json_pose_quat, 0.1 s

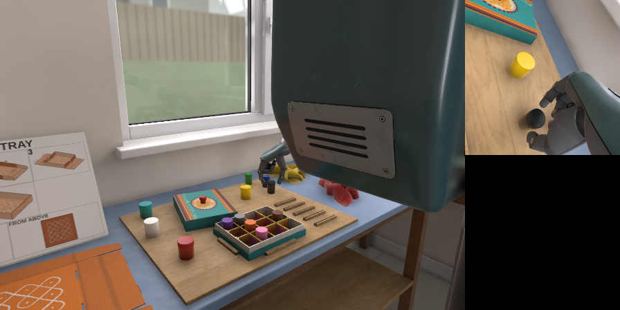R 611 -362 55, 0 1 -100, 71 71 1, 25, tips 15 19 124, 15 74 125, 7 44 74, -10 40 66, -21 39 59. Base. Camera -124 330 422, 78 -56 -26, -58 -81 -1
{"arm": {"position": [0.611, -0.362, 0.055], "rotation": [0.001, -0.384, -0.923, -0.005], "gripper": 0.025, "thumb": [0.015, 0.019, 0.124], "index": [0.015, 0.074, 0.125], "middle": [0.007, 0.044, 0.074], "ring": [-0.010, 0.040, 0.066], "little": [-0.021, 0.039, 0.059]}, "base": [0.000, 0.000, 0.000]}

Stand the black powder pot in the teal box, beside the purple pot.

{"arm": {"position": [0.610, -0.361, 0.052], "rotation": [0.001, -0.383, -0.924, -0.006], "index": [0.015, 0.075, 0.125]}}
